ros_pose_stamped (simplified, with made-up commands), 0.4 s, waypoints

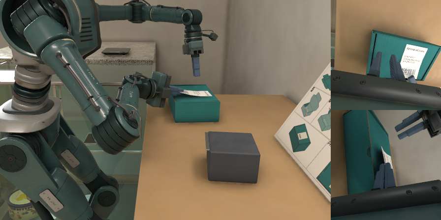R 424 53 909, 81 54 -22, 23 5 97, 0. L 508 170 947, 10 -17 -98, -2 -99 16, 20. Base. Camera 260 -1001 1204, 10 94 -32, 99 -11 1
right_pose: {position: {x: 0.4240, y: 0.0526, z: 0.9088}, orientation: {x: 0.399, y: 0.672, z: 0.562, w: 0.270}}
right_gripper: {position: 0.0002}
left_pose: {position: {x: 0.5081, y: 0.1704, z: 0.9470}, orientation: {x: 0.995, y: -0.007, z: 0.048, w: 0.083}}
left_gripper: {position: 0.0200}
base: {forward: 0.0000, left: 0.0000, turn_left: 0.000}

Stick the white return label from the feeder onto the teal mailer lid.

right_pose: {position: {x: 0.4240, y: 0.0526, z: 0.9108}, orientation: {x: 0.394, y: 0.671, z: 0.566, w: 0.274}}
right_gripper: {position: 0.0001}
left_pose: {position: {x: 0.5084, y: 0.1701, z: 0.9475}, orientation: {x: 0.995, y: -0.010, z: 0.048, w: 0.083}}
base: {forward: -0.0001, left: -0.0001, turn_left: 0.000}
